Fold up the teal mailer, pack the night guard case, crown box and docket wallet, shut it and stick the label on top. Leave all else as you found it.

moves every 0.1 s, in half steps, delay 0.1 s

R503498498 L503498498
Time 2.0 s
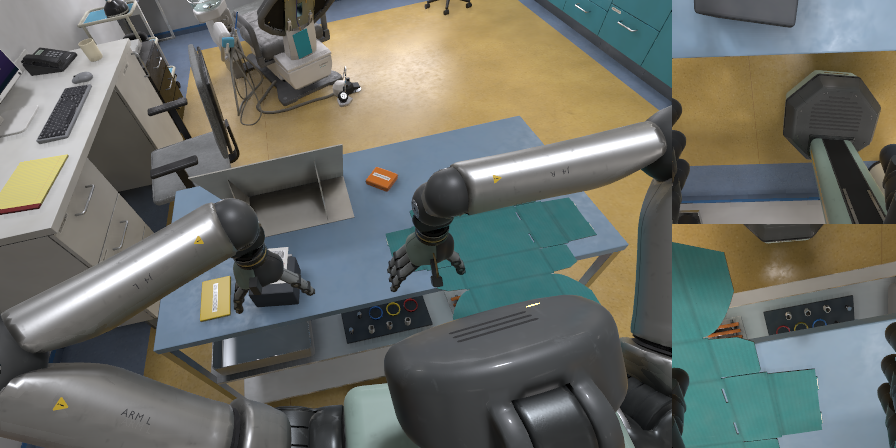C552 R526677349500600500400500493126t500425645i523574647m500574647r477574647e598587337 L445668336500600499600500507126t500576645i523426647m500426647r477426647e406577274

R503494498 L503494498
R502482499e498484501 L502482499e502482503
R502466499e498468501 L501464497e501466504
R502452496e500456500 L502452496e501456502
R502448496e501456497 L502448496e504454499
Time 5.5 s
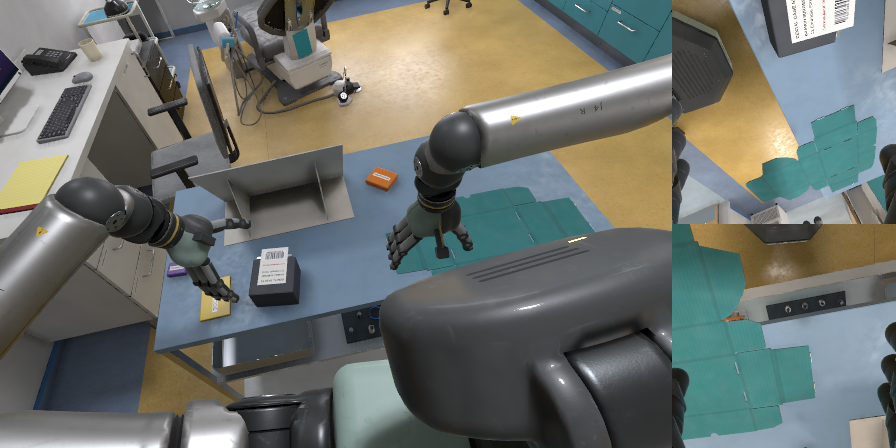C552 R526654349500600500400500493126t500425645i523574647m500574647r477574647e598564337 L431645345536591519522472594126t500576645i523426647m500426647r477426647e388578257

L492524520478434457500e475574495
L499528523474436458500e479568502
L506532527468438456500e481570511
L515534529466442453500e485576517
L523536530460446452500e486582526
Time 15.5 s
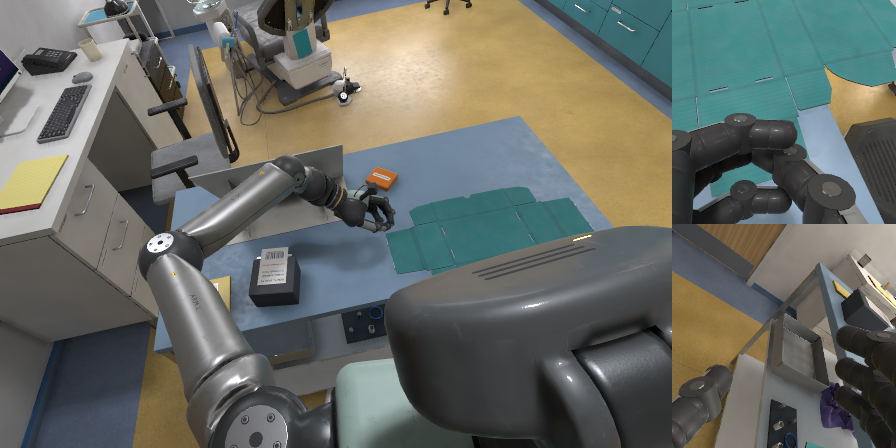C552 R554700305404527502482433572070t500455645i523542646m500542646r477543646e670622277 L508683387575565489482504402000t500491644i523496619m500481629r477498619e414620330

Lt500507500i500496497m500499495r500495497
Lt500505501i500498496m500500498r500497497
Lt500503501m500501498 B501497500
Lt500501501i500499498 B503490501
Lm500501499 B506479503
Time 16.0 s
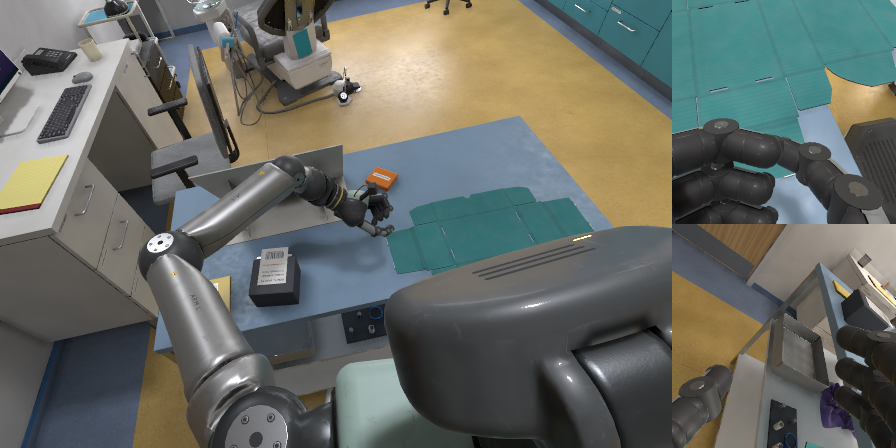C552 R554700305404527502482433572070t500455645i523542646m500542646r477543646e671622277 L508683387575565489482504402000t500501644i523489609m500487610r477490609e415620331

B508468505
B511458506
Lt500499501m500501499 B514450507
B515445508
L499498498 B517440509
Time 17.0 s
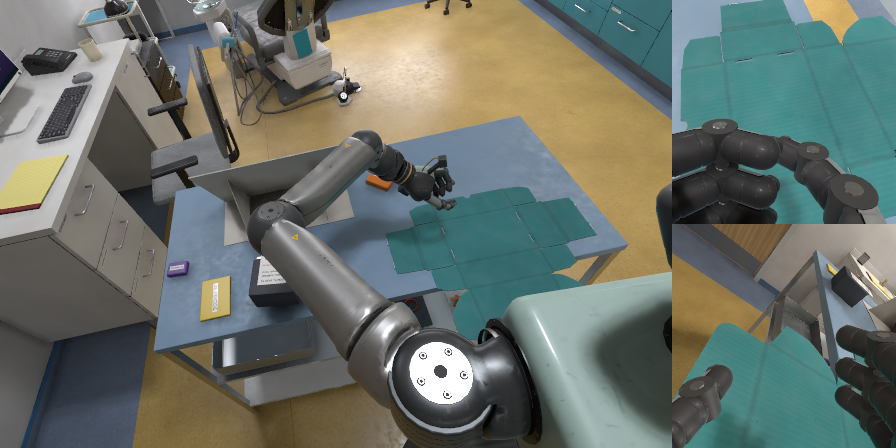C552 R602700325404527497478433571070t500455645i523542646m500542646r477543646e720622304 L552683405575566493488504401000t500500645i523489608m500489608r477489608e461620343

B512457507
B510465505
B506475504
B503486502
hold
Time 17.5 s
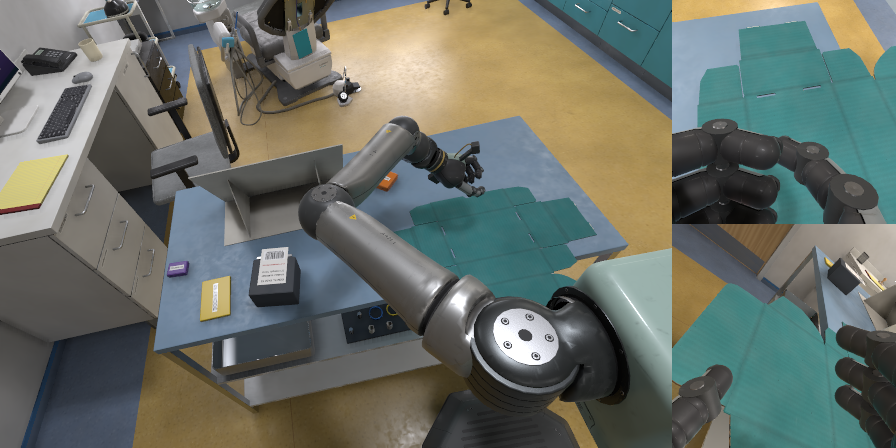C552 R622700335404527494477433570070t500455645i523542646m500542646r477543646e740622316 L571684413575566495490504401000t500500645i523489608m500489608r477489608e480620349

hold
hold
hold
hold
hold
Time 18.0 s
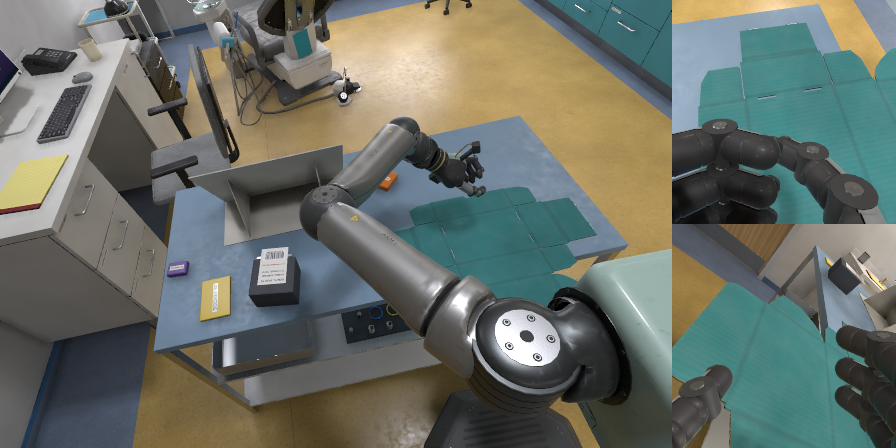C552 R622700334404528494477433570070t500455645i523542646m500542646r477543646e741622316 L570683412576565495490504401000t500500645i523489608m500489608r477489608e481620349

hold
hold
hold
R501534480499492503500 L494542499
R502570464498484508500 L492588503
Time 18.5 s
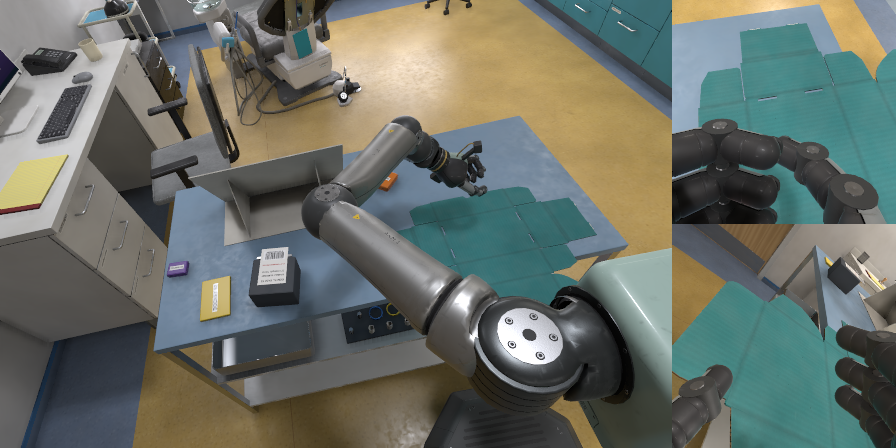C552 R623700335404527494477433570070t500455645i523542646m500542646r477543646e741622316 L571683413575565495490504401000t500500645i523489608m500489608r477489608e482620349

R501576470497486509500 L492604506500498500500
R500564483 L492594506
R494552487499498503500 L493584497
R486540490 L497568495e519530506
R476524492497500499500 L499556496e517522508
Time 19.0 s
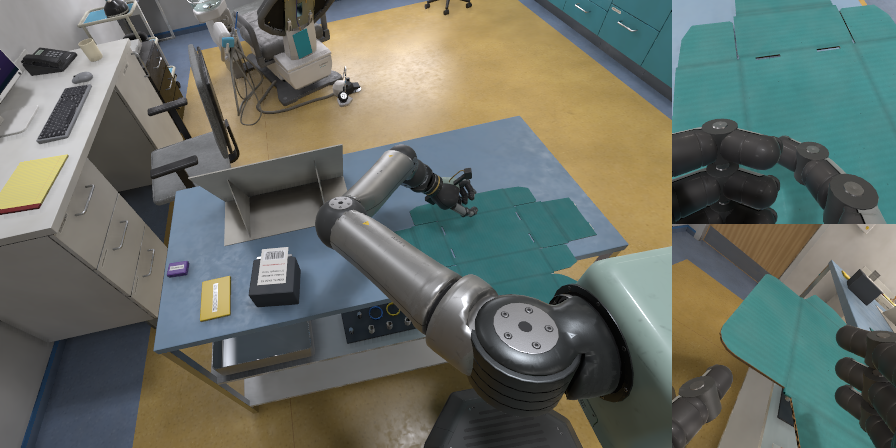C552 R623717329403521485475432569070t500455645i523542646m500542646r477543646e735635329 L569708414575565495491504401000t500500645i523489608m500489608r477489608e486632351

R467510494 L501544497
R462502494497500499500 L498534497
R463498496496502498500 L499522498
R478498496 L499516498
R491498497500500500500 L499522498
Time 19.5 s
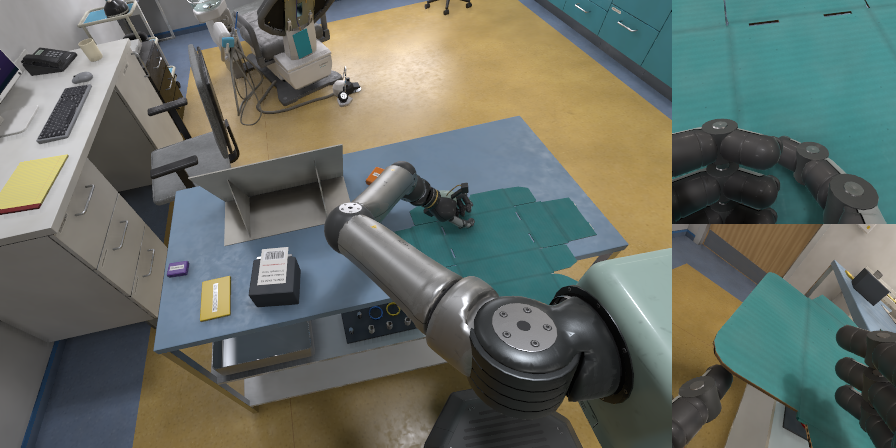C552 R614721328403521485475434571070t500455645i523542646m500542646r477543646e731642335 L569719414576565496491505401000t500500645i523489608m500489608r477489608e489637352

L499524498
L497522499
hold
hold
R500500500
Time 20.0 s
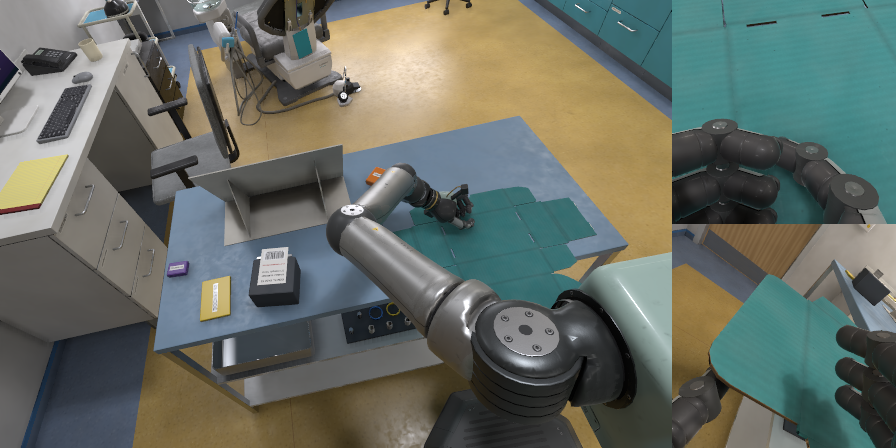C552 R613721327403521485475434571070t500455645i523542646m500542646r477543646e730643335 L569719414576564496490505401000t500499644i523489608m500489608r477489608e490638352

Lt500502502
R501500502
R502500503 Lt500502503
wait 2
Lt500502503
hold
R499498503492502498500 Lt500503503
